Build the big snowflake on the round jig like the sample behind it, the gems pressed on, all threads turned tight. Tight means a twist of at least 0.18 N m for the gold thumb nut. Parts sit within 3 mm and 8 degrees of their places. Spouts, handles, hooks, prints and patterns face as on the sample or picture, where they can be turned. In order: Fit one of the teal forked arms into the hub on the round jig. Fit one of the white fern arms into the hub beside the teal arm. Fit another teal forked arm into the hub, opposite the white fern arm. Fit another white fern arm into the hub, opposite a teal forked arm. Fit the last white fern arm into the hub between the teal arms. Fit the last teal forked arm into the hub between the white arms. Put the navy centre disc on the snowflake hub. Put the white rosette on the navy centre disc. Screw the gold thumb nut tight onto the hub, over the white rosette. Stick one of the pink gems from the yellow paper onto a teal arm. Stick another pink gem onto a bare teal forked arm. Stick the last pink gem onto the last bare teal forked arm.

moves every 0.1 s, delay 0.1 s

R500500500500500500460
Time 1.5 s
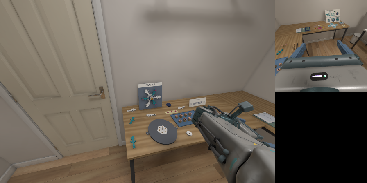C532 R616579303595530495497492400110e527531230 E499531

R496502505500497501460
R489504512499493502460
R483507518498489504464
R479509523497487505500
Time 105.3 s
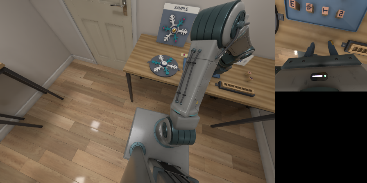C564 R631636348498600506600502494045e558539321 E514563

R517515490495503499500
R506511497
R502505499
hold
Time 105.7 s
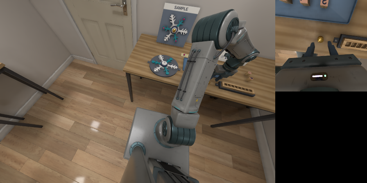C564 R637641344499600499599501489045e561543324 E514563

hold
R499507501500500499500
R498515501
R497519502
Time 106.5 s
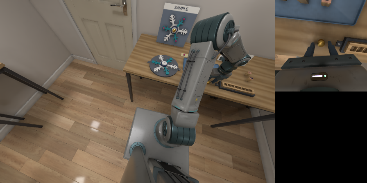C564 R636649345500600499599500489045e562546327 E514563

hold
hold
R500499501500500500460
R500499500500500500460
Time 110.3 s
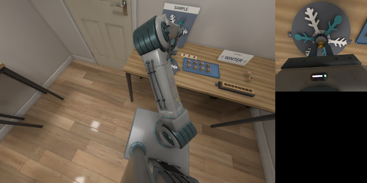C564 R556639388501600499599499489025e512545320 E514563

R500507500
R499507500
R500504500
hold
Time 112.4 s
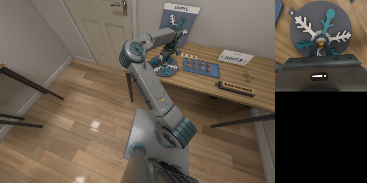C564 R557641388500600499406500466025e494571328 E514563

R499502499500556499500
R500502499500555500500
R500502499500550500500e495516503
R499502499500541500500
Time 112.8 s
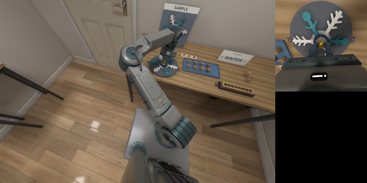C564 R557641389500600499410500543025e492577330 E514563

R499502499500525500500
R499502499499510500500
hold
hold
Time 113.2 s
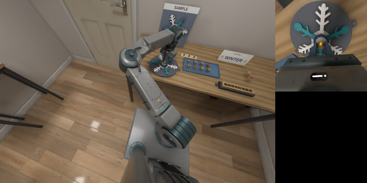C564 R557641389500600499426500567025e492578330 E514563

R499502499500500500511
hold
hold
hold
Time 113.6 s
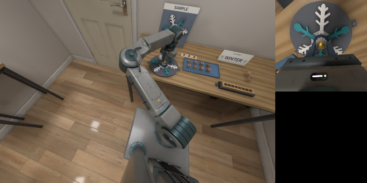C564 R557641388500600499426500567036e491579330 E514563

R500499500499498499500
R500499500499485500500
R500498500500469500500
R501498500500456500500e503489497
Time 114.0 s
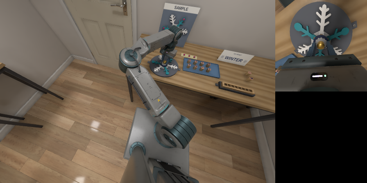C564 R557641388500600498421501561036e492578330 E514563

R500498500500449500500
R500499500499446500500
R500499500500445501500e505485497
R500500500500445501500
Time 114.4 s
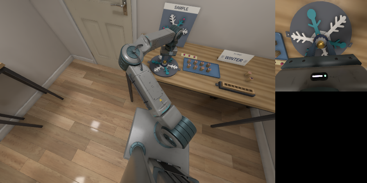C564 R557640388501600498401500487036e494571328 E514563

R501500500500445500500
R501500499499445500500
R500500500499445500500
R500500501500445500500
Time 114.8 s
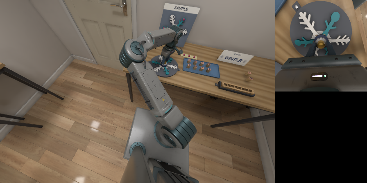C564 R557641388500600498440499420036e497564327 E514563

R500500500500445500500e508485495
R500500499500446500500
R500500500500446500500
R500499500500445500500
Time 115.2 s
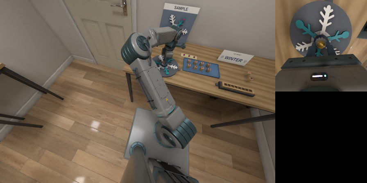C564 R557641388501600499504499400036e500559325 E514563

R500499500499445500500
R500500500499445500500
R501500500500445501500
R500500500500445501500e515486496
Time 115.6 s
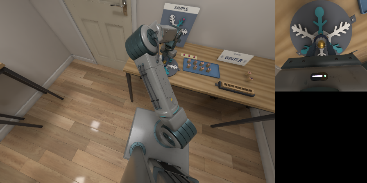C564 R557641388501600499581498441036e508550322 E514563

R500500500500445500500
R499500500500445500500
R501500499499445500500
R501500499499445500500
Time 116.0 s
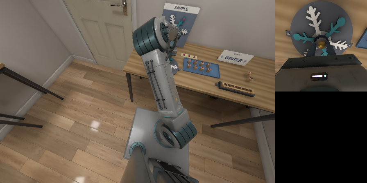C564 R556641388501600499599499516036e515544321 E514563

R500500500500445500500
R500499500500446501500
R500499500499446501500e515492497
R500500500499445500500e507497499
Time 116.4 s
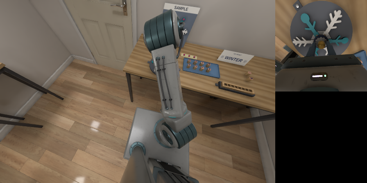C564 R556641388500600499558501581036e522540319 E514563

R500500500500445500500e500500500
R500500500500445500500e498501500
R500500500499445500500e502499500
R500501500499445500500
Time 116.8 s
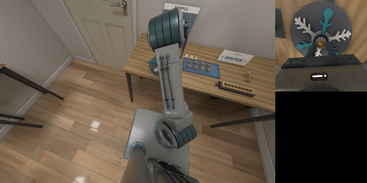C564 R557641388500600499493501600036e522540319 E514563

R500500500500446501500
R501500499500452501500
R500499499500460500500
R500500500500476499500
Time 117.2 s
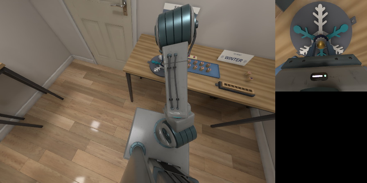C564 R556641388500600499426500568036e528537318 E514563

R500500501500491500500
hold
hold
R500499499500501500464
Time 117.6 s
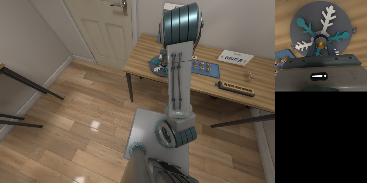C564 R556641388500600499413500550036e530536318 E514563

hold
R500500500500500500500
hold
R500500500500502500500
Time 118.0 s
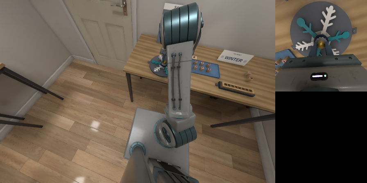C564 R557641388500600499414501550025e530536318 E514563

R500501500500515500500
R500501500500531500500
R499502500500544500500
R499502499500551500500
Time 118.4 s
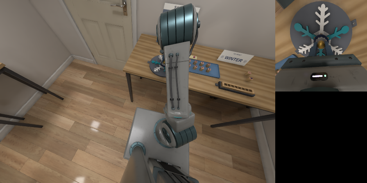C564 R556641388500600499439501579025e527538318 E514563

R499502499500554500500
R500503499500555500500
R500502499500555500500
R500502499500555499500
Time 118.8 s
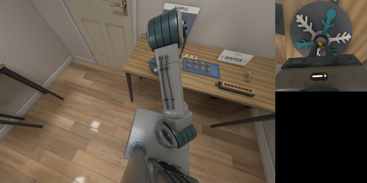C564 R557641388500600499512501599025e520541320 E514563

R499502500500556499500
R499502500500556500500e479515505
R499502499500555500500
R499502499500555499500
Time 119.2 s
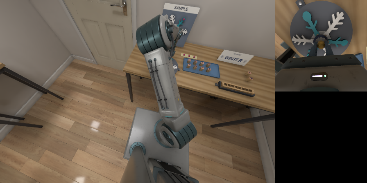C564 R557641388500600499580500561025e512546321 E514563

R499502499500555499500
R499502499500555500500
R499503499501555500500
R499502499500555499500e481520505
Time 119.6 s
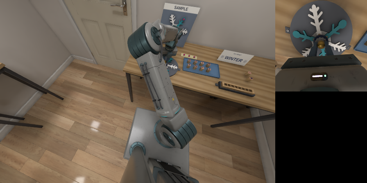C564 R557641388500600500599500486025e506552323 E514563

R499502499500556499500
R499502499500556500500
R499503499500555500500
R499502499500555500500
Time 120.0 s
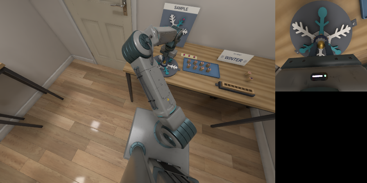C564 R557641388500600500559499420025e500559325 E514563

R499502499500555499500e487521506
R499502499499555500500
R499502499500555500500
R499502499500555500500
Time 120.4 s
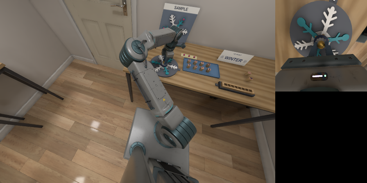C564 R557641388501600499485499401025e495567327 E514563

R499502499500555500500e492520505
R499502499500556500500
R499502499500556500500
R499502499500555500500
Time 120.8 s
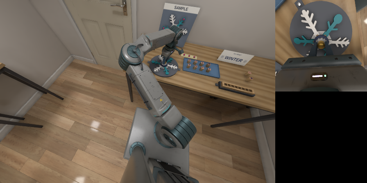C564 R557641388501600499425500434025e493572328 E514563

R499502500500555500500e495517504
R499502500500555500500
R499502500500555500500
R499502499500554500500e496515503
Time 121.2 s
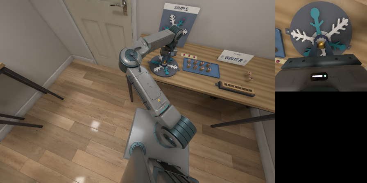C564 R557641388500600499401500516025e491579330 E514563

R499502499500549499500
R499502499500541499500
R499502499500524500500
hold
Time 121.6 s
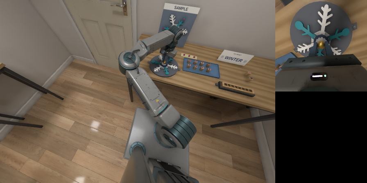C564 R557641388500600499425501567025e490583331 E514563

R499502500499502500500
hold
hold
R499502499500499500511
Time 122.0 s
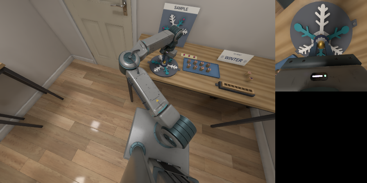C564 R557641388500600499427501568025e490583331 E514563

hold
hold
hold
R501500500500497500500
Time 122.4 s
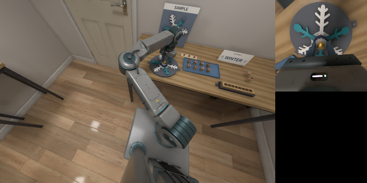C564 R556641388500600499426501568036e490583331 E514563

R501500500500485500500
R501499500500470500500e502495500
R500498500499457500500
R500498500499450500500
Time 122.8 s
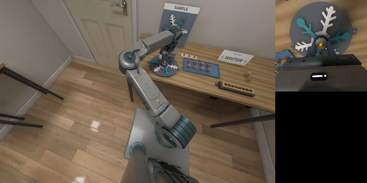C564 R557641388501600499406501535036e491581330 E514563

R500498500500447501500e503487497
R501499500500446501500
R501500500499446500500
R500500500499446500500
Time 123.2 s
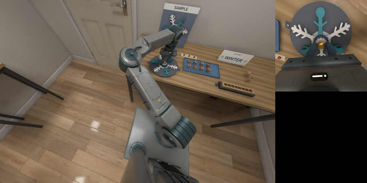C564 R557641388500600499408500460036e492575329 E514563

R500500500500446500500e504486496
R500500500500446500500
R500500500500446500500
R500499500500446500500
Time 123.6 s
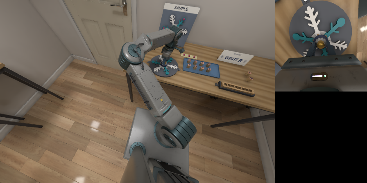C564 R557641388501600499463499407036e494569327 E514563

R501500500499446501500e507485496
R500500500499446500500
R500500500500446500500
R500499500500446500500
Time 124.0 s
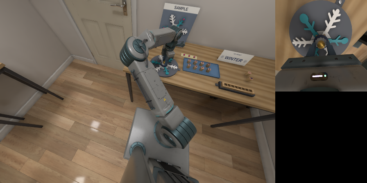C564 R557641388501600499529498404036e497564326 E514563

R500500500500446500500e510485496
R500500500499446501500
R500500499499446501500
R501499500500446500500
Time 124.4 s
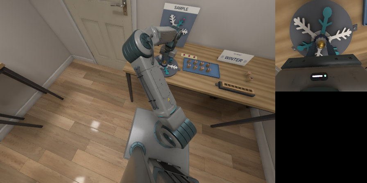C564 R557641388501600499592499461036e503555324 E514563

R500500500500446500500
R500500500500446500500e514486496
R500500500500446501500
R500500499500446500500
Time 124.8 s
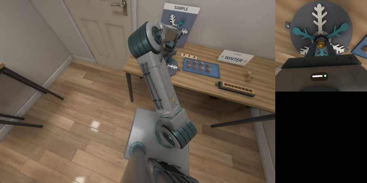C564 R557641388501600499593500537036e509548322 E514563

R500500500500446500500
R500500500499446500500
R500500500499446500500
R501500500499446500500e516490497
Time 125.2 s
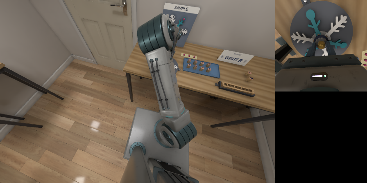C564 R556641388501600499548500588036e515544320 E514563

R501499500499446501500
R500500500500446501500
R500500500500446501500
R500500499500447500500
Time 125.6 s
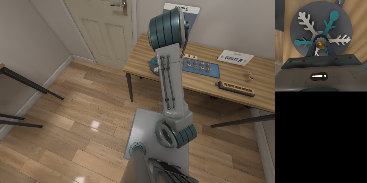C564 R556641388500600499463501593036e525539319 E514563

R500500500500453500500
R500499500500461500500
R500500500499477500500
R500500500
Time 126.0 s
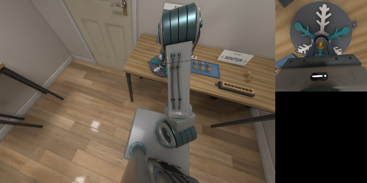C564 R557641388500600499420501560036e530537318 E514563

R500500500500499500500
hold
hold
R500500500500500500464
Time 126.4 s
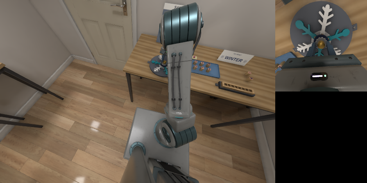C564 R557641388500600499419501559036e530536318 E514563

hold
hold
hold
R500500500500503500500e495502501
R500501500500515500500
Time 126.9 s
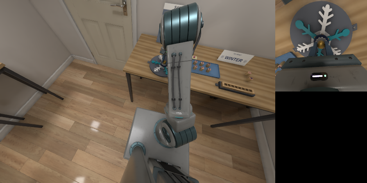C564 R557641388500600499420501559026e530537318 E514563

R499501500500530500500
R499502499500543500500
R499502499500550500500
R499503499500554500500
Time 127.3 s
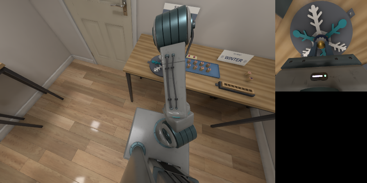C564 R557641388500600499464501593026e524539319 E514563

R499503499501554500500
R499502499501554499500
R499502499500555500500e478513505
R499502500500555500500
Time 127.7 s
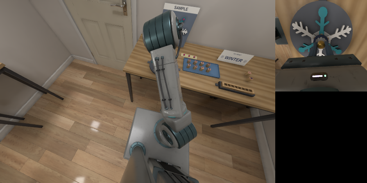C564 R557641388500600499540501592026e517543320 E514563

R499502499500554500500
R499502499500554499500
R499502499500555500500
R499502499500555500500
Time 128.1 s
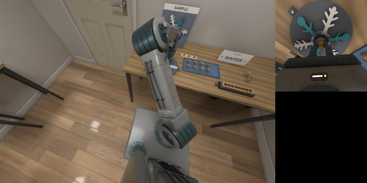C564 R557641388500600499593500537026e509549322 E514563

R499502499500554499500
R499502499500554499500e481520505
R499502499500555499500
R499502499500555500500
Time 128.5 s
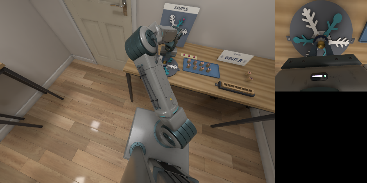C564 R557641388501600499592499461026e503556324 E514563

R499502499500554500500
R499502499500554499500
R499502499500555499500
R499502499500555499500e488521505
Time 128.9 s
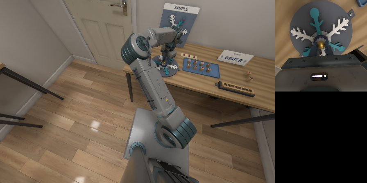C564 R557641388501600499538499408026e498562326 E514563

R499503499500554500500
R499502499500554500500
R499502499500555500500
R499502499500555500500e493519506
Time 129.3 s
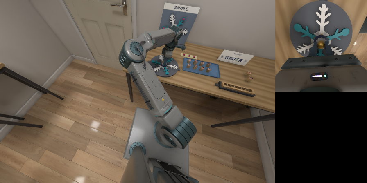C564 R557641388501600499472500404026e495567327 E514563

R499502499500554500500
R499502499500554500500
R499502499500555500500
R499502499500555500500e495517504
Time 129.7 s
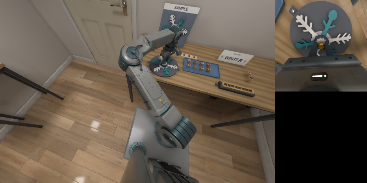C564 R557641388501600499408500460026e492575329 E514563

R499502499500555500500
R499502499500554500500
R499502499500553500500e496515503
R499502499500548500500
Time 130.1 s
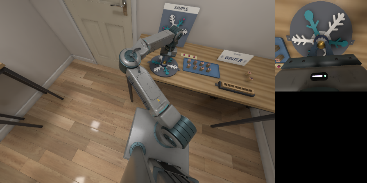C564 R557641388500600499407500535026e491581330 E514563

R499502499500540499500
R499502499500524500500
hold
hold
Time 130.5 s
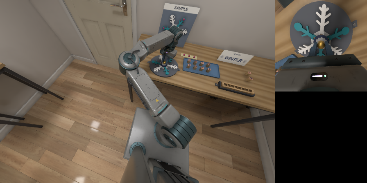C564 R557641388500600499426501567026e490584331 E514563

hold
R499502499499500500510
hold
hold
hold
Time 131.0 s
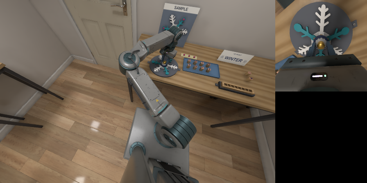C564 R557642388500600499426501567036e490584331 E514563

R501500500500492500500
R501499500500478500500
R500498500500464500500e501493498
R500498500500454500500
